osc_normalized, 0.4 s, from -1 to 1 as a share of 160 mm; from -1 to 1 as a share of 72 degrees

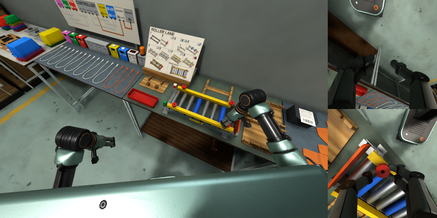R 408 -400 105, 0 0 -100, -31 95 0, 19, tips 0 -19 145, 12 19 146, -12 15 146. L 331 269 130, 21 0 -98, -15 99 -3, 36, tips 0 27 145, 12 -26 146, -12 -26 147. Base. Camera 122 -6 731, 56 -5 -83, -8 -100 0

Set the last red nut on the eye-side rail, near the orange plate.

[0.000, 0.003, -0.029, 0.000, 0.000, 0.000, 0.93, 0.000, -0.008, -0.002, 0.000, 0.000, 0.000, 0.000, 0.000, 0.000, 0.000, 0.000, 0.000, 0.000, 0.000, 0.000, 0.43, 0.000, 0.000, 0.000, 0.000, 0.000, 0.000, 0.000, 0.000, 0.000, 0.000, 0.000, 0.000]
